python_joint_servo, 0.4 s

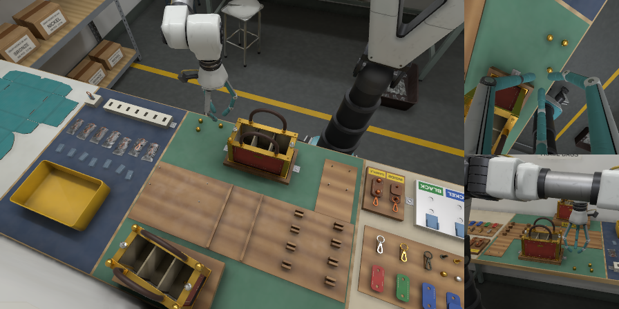R joints 69 93 -82 118 -96 77 19, 331 -411 97, -1 0 -100, -99 -12 1, 27, tips 0 -20 200, 17 10 199, -17 10 199. Torso joints 392. Base. Camera 773 -84 740, -44 -28 -86, -49 87 -4
arm.servo_j([1.196, 1.627, -1.432, 2.067, -1.673, 1.343, 0.330])
arm.gripper.move(0.027)
arm.move_thumb(0.000, -0.020, 0.200)
arm.move_index(0.017, 0.010, 0.199)
arm.move_middle(-0.017, 0.010, 0.199)
torso.move(0.392)
base.move(0.000, 0.000, 0.000)

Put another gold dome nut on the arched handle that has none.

arm.servo_j([1.092, 1.623, -1.507, 2.018, -1.747, 1.176, -0.148])
